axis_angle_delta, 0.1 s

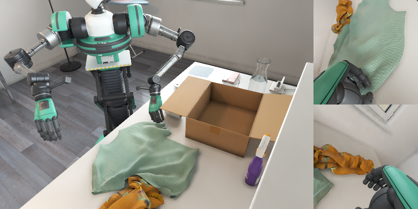R 664 -181 266, 18 4 -98, 96 21 18, 51, tips 15 14 124, 21 80 125, 4 80 125, -13 81 122, -28 83 110. L 401 245 29, 7 26 -96, -91 40 4, 11, tips 15 -35 123, 21 -60 125, 4 -62 125, -13 -63 122, -27 -65 109. Camera 1343 129 852, -79 10 -60, 16 99 -5

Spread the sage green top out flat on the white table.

right position: 0.0 0.0 0.0; gripper: 5.1; thumb: 0.0 0.0 0.0; index: 0.0 0.0 0.0; middle: 0.0 0.0 0.0; ring: 0.0 0.0 0.0; little: 0.0 -0.1 0.0
left position: 0.3 0.4 -1.1; rotation: -0.10 -0.92 0.39 0.2; gripper: 1.5; thumb: 0.0 0.3 0.1; index: 0.0 -0.2 0.0; middle: 0.0 0.0 0.0; little: 0.0 0.0 0.0
